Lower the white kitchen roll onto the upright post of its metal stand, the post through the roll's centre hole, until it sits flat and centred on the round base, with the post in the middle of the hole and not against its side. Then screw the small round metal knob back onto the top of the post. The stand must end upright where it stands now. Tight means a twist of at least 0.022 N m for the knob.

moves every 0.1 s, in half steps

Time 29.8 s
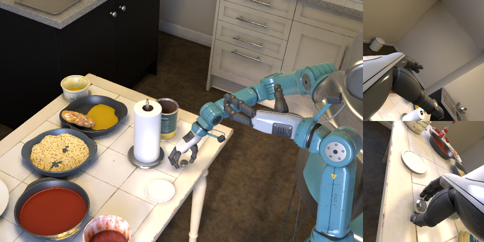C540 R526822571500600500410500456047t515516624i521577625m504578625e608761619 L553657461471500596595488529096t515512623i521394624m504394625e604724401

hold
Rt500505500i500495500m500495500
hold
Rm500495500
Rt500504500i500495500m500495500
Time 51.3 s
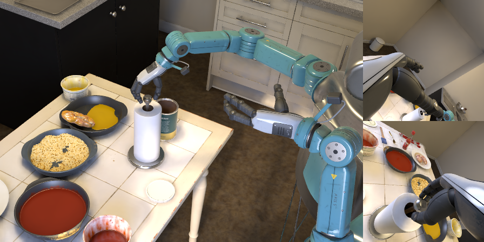C540 R490756582501600501405501468038t515520625i521573625m504573625e577717619 L554657461471500596595488529096t515512623i521394624m504394625e604724401

R497498499498404501500
R499500498498406501500
R500500500500410500500
R500500500500420500500
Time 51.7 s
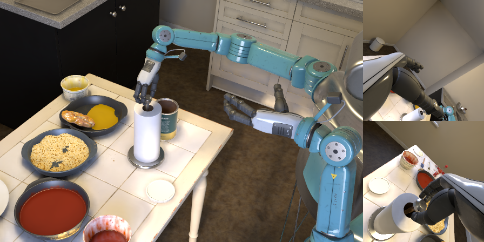C540 R489756582500600500453500412038t515520625i521573625m504573625e569718611 L553657461471500596595488529096t515512623i521394624m504394625e604724401

R499500498500452500500
hold
hold
R501500502
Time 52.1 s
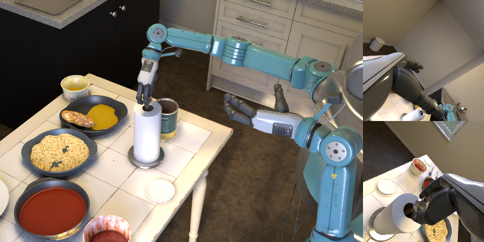C540 R489756582500600500466500406038t515520625i521573625m504573625e564717604 L554657461471500596595488529096t515512623i521394624m504394625e604724401

Rt500504500i500497500m500497500
R500500500500500500500t500506500i500495500m500495500
hold
Rt500501500i500495500m500495500
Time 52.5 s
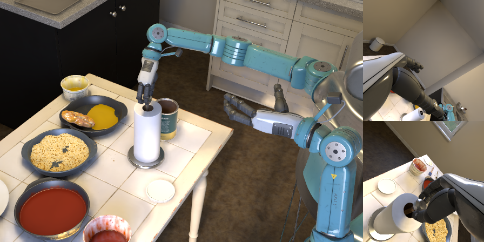C540 R489756582500600500466500406030t515524625i521569625m504569625e564717604 L554657461471500596595488529096t515512623i521394624m504394625e604724401

Ri500495500m500495500
Ri500495500m500495500
Ri499500500m500495500
Rt500505499i500498499m499500500
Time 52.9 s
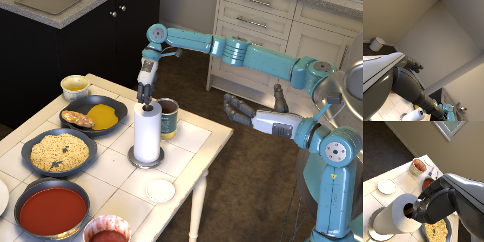C540 R489755581500600500466500406028t515523625i521567626m504565626e564717604 L553657461471500596595488529096t515512623i521394624m504394625e604724401

R501500502500508500500
R499502503502538499500m500501499
R499502503500568500500e549502567
R501500502500584500500m501499500
